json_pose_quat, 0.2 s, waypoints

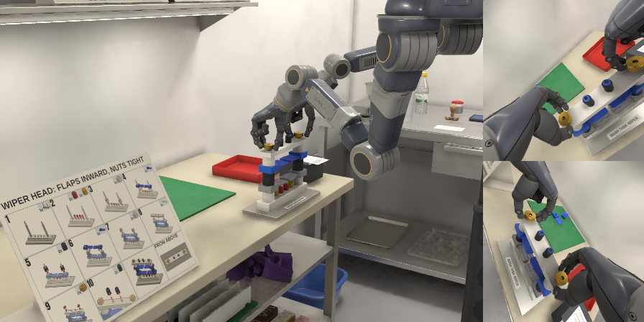R 519 -145 1089, 0 -1 -100, 83 55 -1, 32, tips 16 23 124, 24 70 126, 6 70 126, -10 42 57, -22 41 51. L 519 35 1090, 0 0 -100, -100 8 0, 31, tips 15 -24 124, 24 -70 125, 6 -70 126, -10 -41 59, -21 -40 54. Base. Camera -317 1422 1509, 54 -80 -28, -83 -56 0
{"right": {"position": [0.519, -0.145, 1.089], "rotation": [0.001, -0.473, -0.881, 0.003], "gripper": 0.032, "thumb": [0.016, 0.023, 0.124], "index": [0.024, 0.070, 0.126], "middle": [0.006, 0.070, 0.126], "ring": [-0.010, 0.042, 0.057], "little": [-0.022, 0.041, 0.051]}, "left": {"position": [0.519, 0.035, 1.090], "rotation": [0.000, -0.677, 0.736, -0.002], "gripper": 0.031, "thumb": [0.015, -0.024, 0.124], "index": [0.024, -0.070, 0.125], "middle": [0.006, -0.070, 0.126], "ring": [-0.010, -0.041, 0.059], "little": [-0.021, -0.040, 0.054]}, "base": [0.000, 0.000, 0.000]}

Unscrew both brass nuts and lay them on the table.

{"right": {"position": [0.520, -0.144, 1.089], "rotation": [0.002, -0.740, -0.673, 0.002], "index": [0.023, 0.069, 0.126], "middle": [0.006, 0.071, 0.126], "ring": [-0.010, 0.040, 0.065], "little": [-0.021, 0.038, 0.057]}, "left": {"position": [0.520, 0.036, 1.090], "rotation": [0.000, -0.396, 0.918, 0.000], "gripper": 0.032, "thumb": [0.015, -0.023, 0.124], "ring": [-0.010, -0.040, 0.065], "little": [-0.022, -0.040, 0.057]}}
